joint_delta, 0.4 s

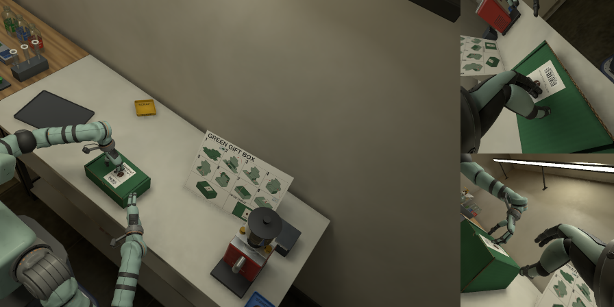R joints 1 44 -13 123 102 -15 -50, 441 -164 1002, 62 58 -53, 39 36 85, 57, tips 13 4 104, 17 74 106, 3 74 105. L joints 65 26 -41 77 101 -102 4, 526 41 955, -4 23 -97, -19 95 23, 30, tips 13 -17 105, 18 -60 105, 3 -60 105. Torso joints 280. Base. Camera -90 -716 2316, 59 24 -77, 58 -79 19

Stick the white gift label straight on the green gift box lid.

R501501499500499501502501t500500500i500500500m500501500 L508506498507512490512502t500500500i500497501m500498500 B500500500
